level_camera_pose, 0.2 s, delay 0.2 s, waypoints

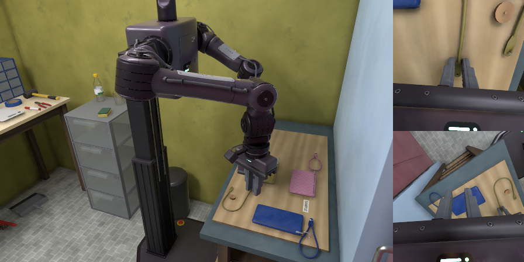R 139 523 625, 0 100 0, -63 0 78, 20. L 198 768 922, 1 100 0, -87 1 49, 12. Base. Camera 1650, -2 47 88, 100 4 0
R535631406500600500437500578020 L549692481501600500413501549012 B500500500

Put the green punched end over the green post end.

R535631406499600500437500578020 L549686481500600500413500549000
